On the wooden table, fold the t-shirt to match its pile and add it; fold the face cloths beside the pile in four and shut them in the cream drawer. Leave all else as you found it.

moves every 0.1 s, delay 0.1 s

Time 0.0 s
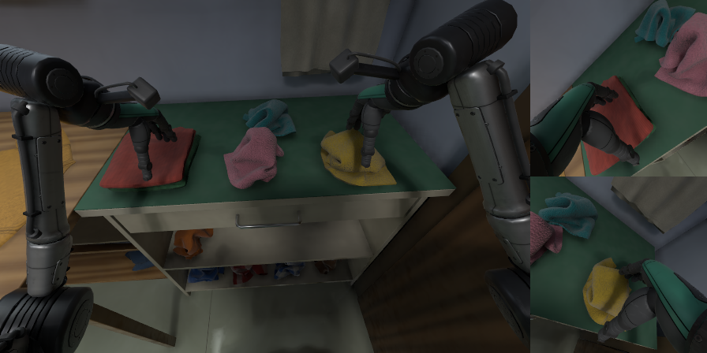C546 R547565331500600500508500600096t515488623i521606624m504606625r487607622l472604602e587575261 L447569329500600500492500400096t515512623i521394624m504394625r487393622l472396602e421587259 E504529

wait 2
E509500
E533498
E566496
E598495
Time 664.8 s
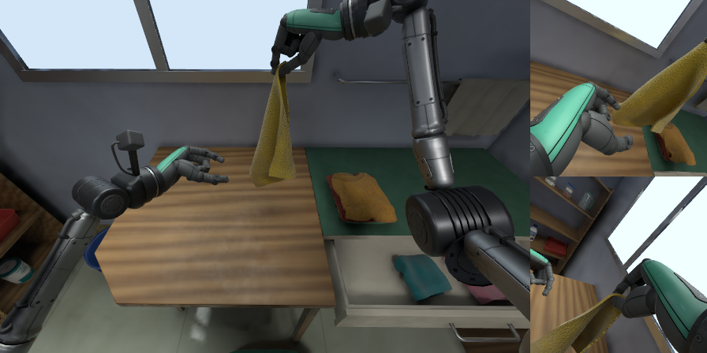C545 R509536360456587520420452536000t514542623i517552625m506545563r490543556l478542551e570566290 L477580334586546523526500403033t515486624i515421625m506456574r490460566l479461560e409597230 E500541

hold
hold
hold
hold
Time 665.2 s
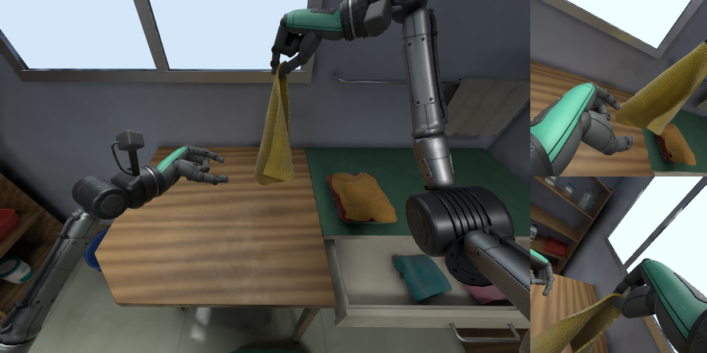C545 R509536360456587520420452536000t514542623i517552625m506545563r490543556l478542551e570566290 L477580334586545523526500403033t515486624i515421625m506456574r490460566l479461560e409597230 E500541

hold
hold
hold
hold
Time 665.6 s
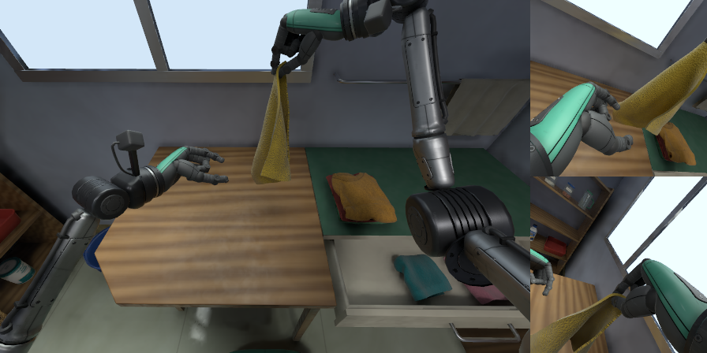C545 R509537360456587520420452536000t514542623i517552625m506545563r490543556l478542551e570566290 L477580334586546523526500403033t515486624i515421625m506456574r490460566l479461560e409597230 E500541

hold
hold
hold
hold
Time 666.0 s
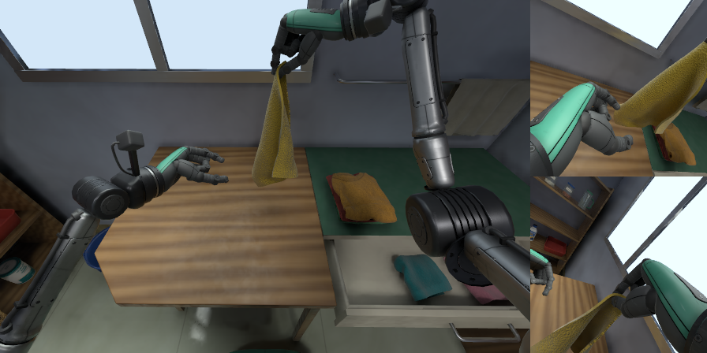C545 R509536360456587520420452536000t514542623i517552625m506545563r490543556l478542551e570566290 L477580334586546523526500403033t515486624i515421625m506456574r490460566l479461560e409597230 E500541

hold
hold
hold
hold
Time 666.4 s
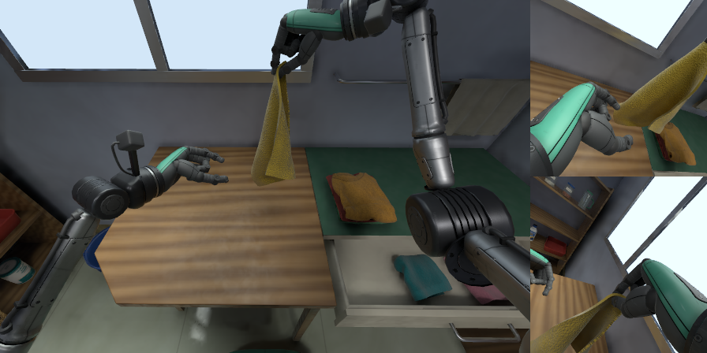C545 R509536360456587520420452536000t514542623i517552625m506545563r490543556l478542551e570566290 L477580334586546523526500403033t515486624i515421625m506456574r490460566l479461560e409597230 E500541

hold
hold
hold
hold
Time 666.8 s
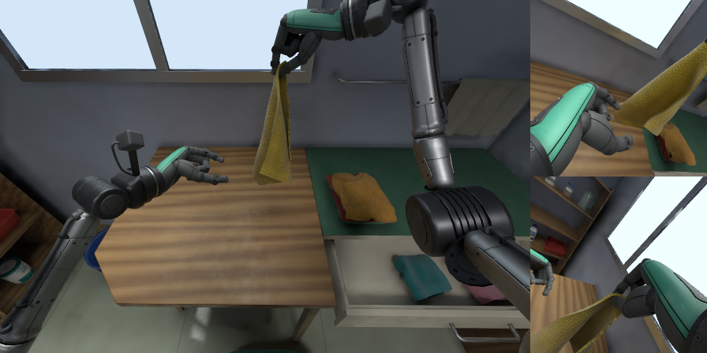C545 R509536360456587520420452536000t514542623i517552625m506545563r490543556l478542551e570566290 L477580334586546523526500403033t515486624i515421625m506456574r490460566l479461560e409597230 E500541

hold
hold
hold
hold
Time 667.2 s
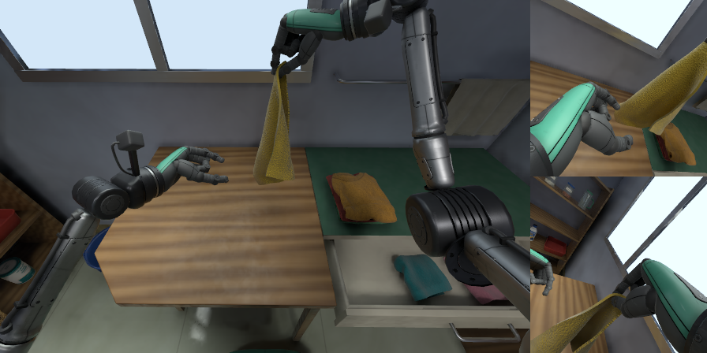C545 R509536360456587520420452536000t514542623i517552625m506545563r490543556l478542551e570566290 L477580334586546523526500403033t515486624i515421625m506456574r490460566l479461560e409597230 E500541

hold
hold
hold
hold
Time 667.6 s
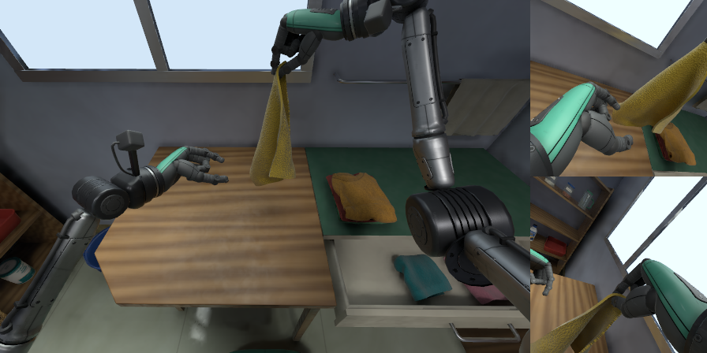C545 R509536360456587520420452536000t514542623i517552625m506545563r490543556l478542551e570566290 L477580334586546523526500403033t515486624i515421625m506456574r490460566l479461560e409597230 E500541

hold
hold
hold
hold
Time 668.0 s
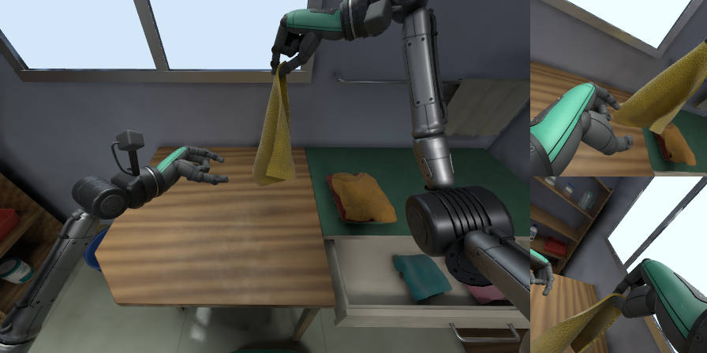C545 R509536360456587520420452536000t514542623i517552625m506545563r490543556l478542551e570566290 L477580334586546523526500403033t515486624i515421625m506456574r490460566l479461560e409597230 E500541

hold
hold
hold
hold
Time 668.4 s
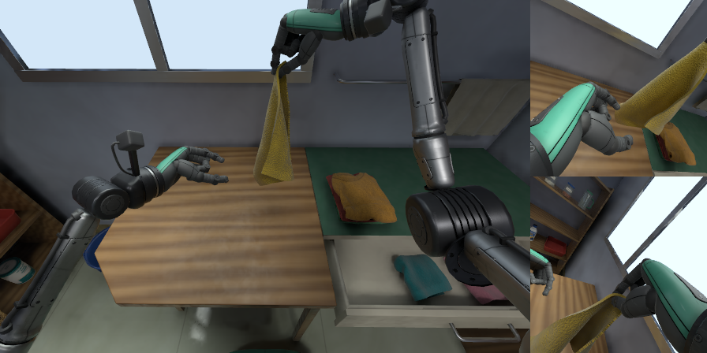C545 R509536360456587520420452536000t514542623i517552625m506545563r490543556l478542551e570566290 L477580334586546523526500403033t515486624i515421625m506456574r490460566l479461560e409597230 E500541

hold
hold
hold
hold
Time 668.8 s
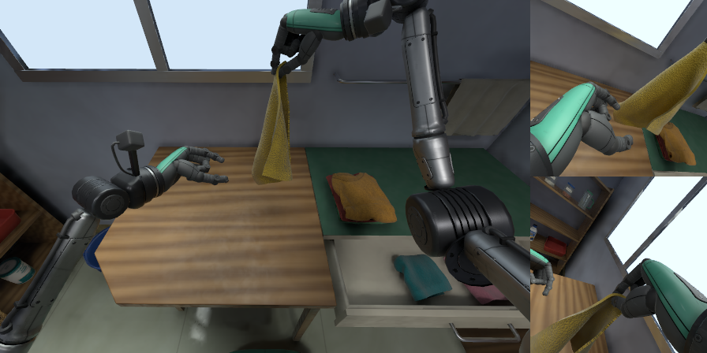C545 R509536360456587520420452536000t514542623i517552625m506545563r490543556l478542551e570566290 L477580334586546523526500403033t515486624i515421625m506456574r490460566l479461560e409597230 E500541

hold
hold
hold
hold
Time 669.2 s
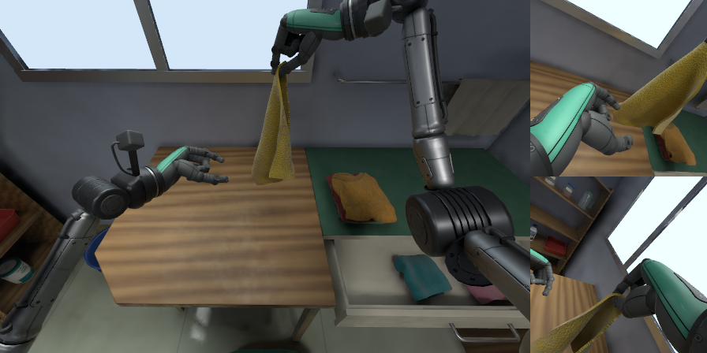C545 R509536360456587520420452536000t514542623i517552625m506545563r490543556l478542551e570566290 L477580334586546523526500403033t515486624i515421625m506456574r490460566l479461560e409597230 E500541

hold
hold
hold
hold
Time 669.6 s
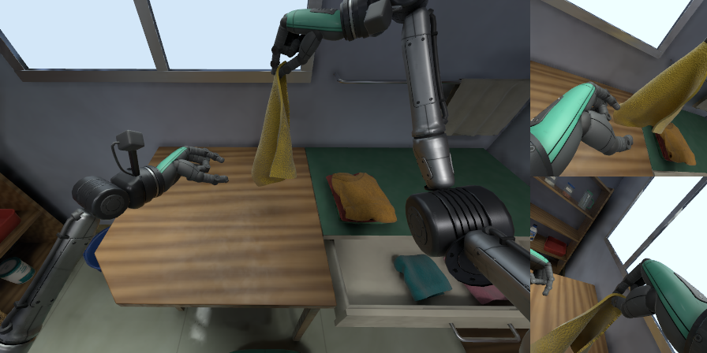C545 R509536360456587520420452536000t514542623i517552625m506545563r490543556l478542551e570566290 L477580334586546523526500403033t515486624i515421625m506456574r490460566l479461560e409597230 E500541

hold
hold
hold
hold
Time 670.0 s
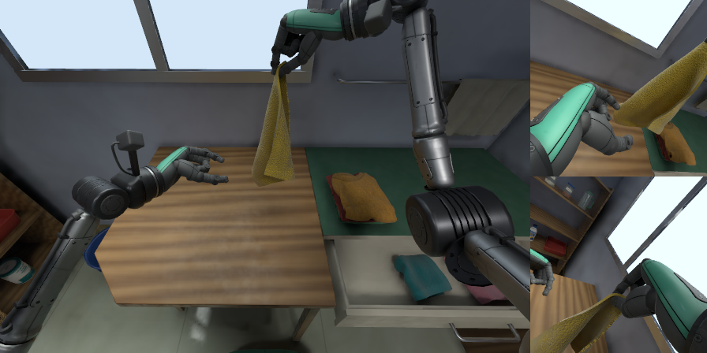C545 R509536360456587520420452536000t514542623i517552625m506545563r490543556l478542551e570566290 L477580334586546523526500403033t515486624i515421625m506456574r490460566l479461560e409597230 E500541

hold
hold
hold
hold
